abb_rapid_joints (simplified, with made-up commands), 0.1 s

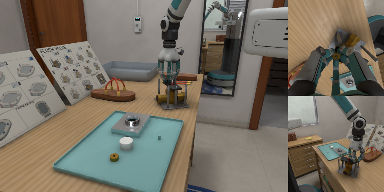R joints 7 57 84 1 39 -138, 660 -70 113, 0 1 -100, -65 76 0, 21, tips 0 -18 148, 18 -6 148, 11 16 148, -12 15 148, -17 -5 148. Torso joints 872. Base. Camera -31 593 372, 75 -56 -35, -60 -80 -1
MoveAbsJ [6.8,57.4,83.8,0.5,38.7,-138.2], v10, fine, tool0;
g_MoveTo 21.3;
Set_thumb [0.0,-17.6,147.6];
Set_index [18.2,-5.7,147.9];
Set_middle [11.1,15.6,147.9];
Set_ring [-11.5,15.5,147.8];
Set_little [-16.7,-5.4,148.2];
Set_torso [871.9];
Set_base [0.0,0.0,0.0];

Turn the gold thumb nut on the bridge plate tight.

MoveAbsJ [6.8,57.5,83.7,0.6,38.7,-138.0], v10, fine, tool0;
g_MoveTo 5.1;
Set_thumb [0.0,-9.6,142.6];
Set_index [5.2,-1.7,140.9];
Set_middle [4.1,4.6,140.9];
Set_ring [-3.5,5.5,140.8];
Set_little [-4.7,-1.4,141.2];
